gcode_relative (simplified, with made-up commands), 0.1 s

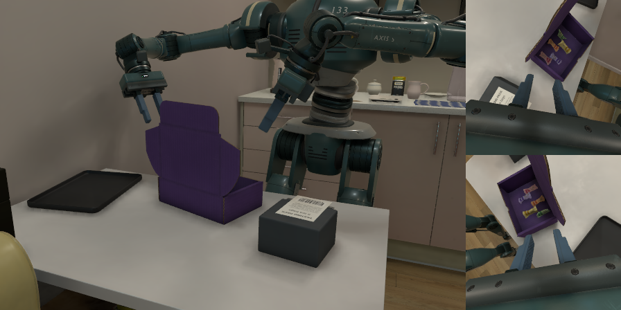R 479 -296 206, 16 53 -83, 93 -36 -5, 35. L 524 50 233, 5 -49 -87, -94 -31 12, 35. Base. Camera 1249 403 377, -83 -50 -26, -52 86 1

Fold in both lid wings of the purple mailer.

T1 G91 G1 X5.4 Y-3.5 Z-2.1 A0.6 B-0.9 C2.7 S34.5
T2 G91 G1 X0.5 Y-0.1 Z-5.1 A-1.1 B-1.5 C-3.6 S34.9
